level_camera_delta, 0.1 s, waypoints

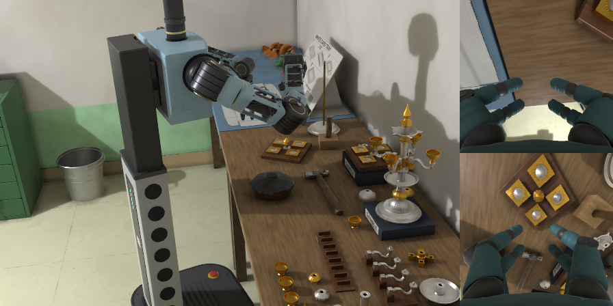R 183 815 1853, 0 100 1, 88 -1 47, 40, tips 19 -28 131, 19 28 132, -19 28 131, -19 -27 131. L 17 892 2084, 0 100 -1, -1 -1 -100, 34, tips 19 25 110, 19 -25 109, -19 -25 110, -19 25 110. Base. Camera 967, -3 45 89, 100 6 0

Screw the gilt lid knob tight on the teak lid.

R529498431499459501500t500500500i500500500m500500500r500500500 L500500500500500500499t500501501i500499501m500500500r500500500 B500500500
